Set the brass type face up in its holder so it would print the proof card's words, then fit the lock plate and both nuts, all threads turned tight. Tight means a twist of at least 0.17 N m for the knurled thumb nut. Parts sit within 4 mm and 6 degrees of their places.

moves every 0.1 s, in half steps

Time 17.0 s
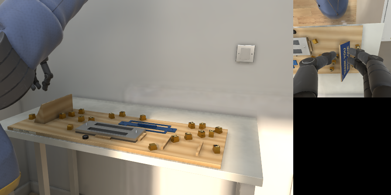C515 R377569532501600499410501543032t500472676i515526678m485526678e462444476

R474518510
R488508503
hold
hold
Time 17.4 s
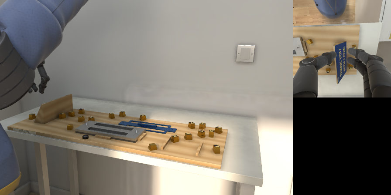C515 R372573534500600500410500543032t500472676i515526678m485526678e459446479

hold
hold
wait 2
R500498500
hold
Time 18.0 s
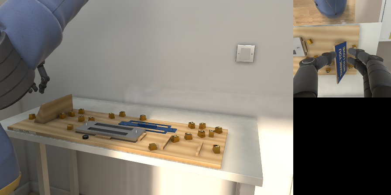C515 R372573534500600500410500543032t500472676i515526678m485526678e460446479

hold
hold
R504498500499492498500
R515498503500482500500
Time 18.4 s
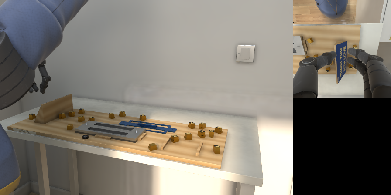C515 R373573534501600500408501540032t500472676i515526678m485526678e460446478

R534498508500468500500e520490486
R555498512500454500500e528484477
R576498516498436501500e536480470
R589498523499422503500e543480466
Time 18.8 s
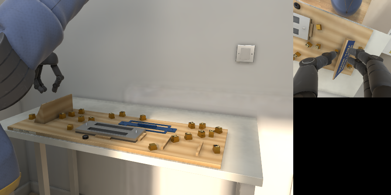C515 R384573536500600500400500509032t500472676i515526678m485526678e466443474

R595496524499416503500e532470463
R596496523500416500500e519464461
R595496524500416500500e513468467
R594498522498416501500e512476472
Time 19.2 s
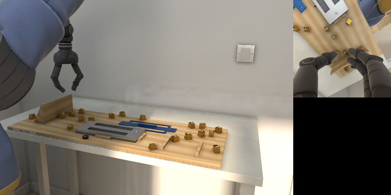C515 R408573543498600498418498442032t500472676i515526678m485526678e471436465

R595502524497416499500e507482480
R595510524499416498500e502488487
R595524524499416498500e497494495
R595538524499416498500e494502506
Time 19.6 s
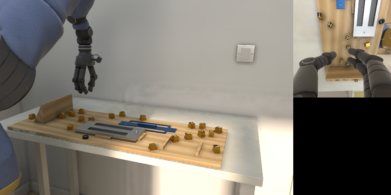C515 R429577548500600496468496405032t500472676i515526678m485526678e472432462

R597554525499414498500e491512517
R597568525499412498500e490522527
R594568522499416498500
R588556521501422497500e515536526
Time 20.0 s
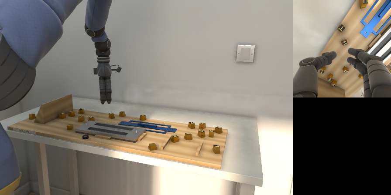C515 R450591553502600495529495405032t500472676i515526678m485526678e470436466

R580540519501428497500e539544519
R570530513501438497500e546544513
R555516512501450497500e539536508
R534506508501466497500e525524507
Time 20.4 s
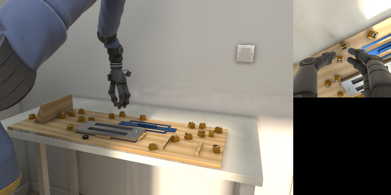C515 R464597557504600497566495425032t500472676i515526678m485526678e478443468

R517498506501480497500e512514505
hold
hold
hold
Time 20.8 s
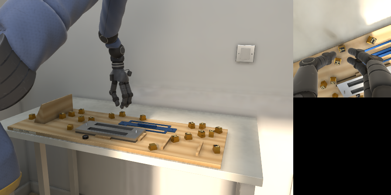C515 R465597557505600497570494429032t500472676i515526678m485526678e480444468

R499498498500500500500
hold
hold
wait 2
R495496499
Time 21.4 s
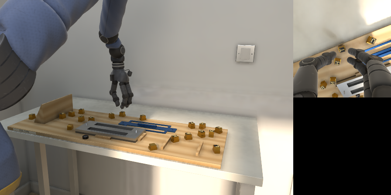C515 R466597557505600497570494429032t500472676i515526678m485526678e480444468

hold
hold
hold
R496524498i500499500m500499500e528536512
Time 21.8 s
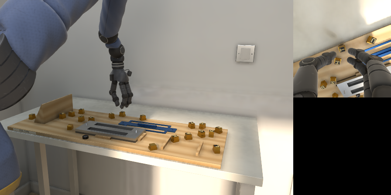C515 R465597557505600497570494429032t500472676i515526678m485526678e480444468

R497548495t500504499i500497499m500497499e550564519
R500550496t500502500i500498500m500498500e545564518
R499530498t500504499i500497499m500497499e530546513
R495516496t500499500i500501500m500501500e521534509
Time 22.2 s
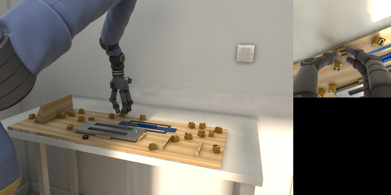C515 R465607557505600497570494429026t500475676i515524677m485524677e488454470

R496508498t500500501i500501501m500501501e518528508
Rt500499501i500501501m500501501e511520507
hold
hold
hold
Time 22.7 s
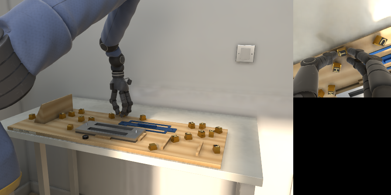C515 R465608556505600497570494429028t500474677i515525678m485525678e491457471

Rt500504500i500495500m500495500e506514503
R497498499500502500500t500505500e514520504
Rt500505500i500494500m500494500e516524504
Rt500505500i500494500m500494500e516524504
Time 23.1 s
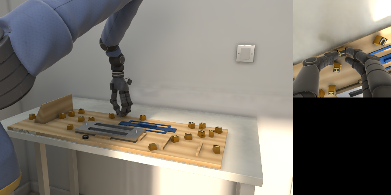C515 R465608557505600497570495429018t500479677i515520679m485519678e493459470

Rt500505500i500494500m500494500e515524503
Rt500500499i500499500m500494500e514522504
Ri500500499m500494500e514524504
Rm500494500e515526505
